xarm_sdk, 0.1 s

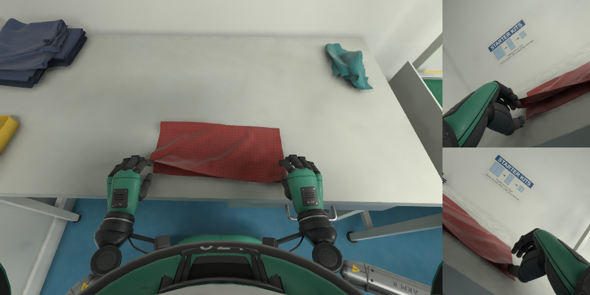R 327 -168 807, 70 5 -72, 71 4 70, 21, tips 15 29 125, 21 65 125, 4 64 126, -13 65 122, -27 67 109. L 325 195 811, 71 -5 -70, -71 -6 -71, 20, tips 15 -29 124, 21 -64 125, 4 -64 125, -12 -65 122, -27 -66 110. Base. Head 0 54. Camera 115 0 1302, 50 0 -87, 0 -100 0
right.set_servo_cartesian([326.8, -167.5, 807.0, 135.7, -0.5, 93.9])
right.set_gripper_position(183)
right.move_thumb(15.2, 28.7, 124.8)
right.move_index(21.0, 64.6, 125.2)
right.move_middle(4.0, 64.1, 125.6)
right.move_ring(-12.6, 64.6, 122.0)
right.move_little(-27.2, 67.0, 109.2)
left.set_servo_cartesian([324.8, 194.7, 810.7, -134.9, -4.5, -89.8])
left.set_gripper_position(176)
left.move_thumb(14.9, -29.3, 124.4)
left.move_index(20.7, -64.1, 124.9)
left.move_middle(3.8, -64.4, 125.0)
left.move_ring(-12.5, -64.8, 121.6)
left.move_little(-27.4, -66.2, 109.6)
base.move(0.0, 0.0, 0.0)
head.move(-0.1, 54.3)

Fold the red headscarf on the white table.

right.set_servo_cartesian([320.8, -178.0, 808.8, 135.4, -0.5, 94.1])
right.set_gripper_position(188)
right.move_thumb(14.4, 28.5, 124.3)
right.move_index(21.0, 64.5, 125.2)
right.move_middle(4.0, 64.5, 125.7)
right.move_ring(-12.7, 64.7, 122.0)
right.move_little(-27.1, 67.1, 109.2)
left.set_servo_cartesian([314.7, 198.2, 811.4, -134.7, -3.0, -88.6])
left.move_thumb(14.8, -29.4, 124.3)
left.move_index(20.9, -63.5, 125.2)
left.move_middle(4.1, -65.0, 124.7)
left.move_ring(-12.5, -64.9, 121.6)
left.move_little(-28.0, -66.4, 109.6)
base.move(0.2, 0.1, 0.0)
